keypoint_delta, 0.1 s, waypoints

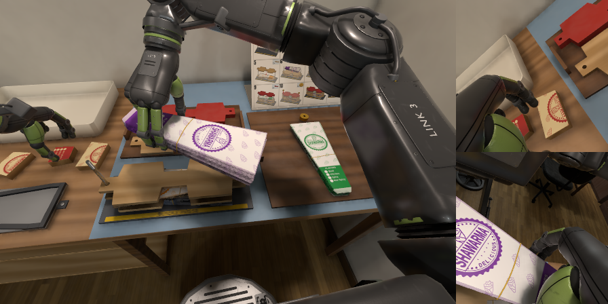R -111 264 288, 2 100 0, -34 0 -94, 65, tips 15 8 124, 24 89 125, 7 87 125, -10 43 56, -22 42 50. L -409 354 327, 0 100 1, 9 1 -100, 59, tips 15 -10 125, 24 -84 126, 6 -83 125, -10 -40 66, -21 -39 59. Base. Head -10 49. Camera 493, 0 76 65, 100 0 0

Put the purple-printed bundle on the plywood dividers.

R454512491474500493525501512t502532495i499483500m500483497r500499500l501499500 L500500500501500496500500505t500500500i500500500r500500500l499500500 B500500499
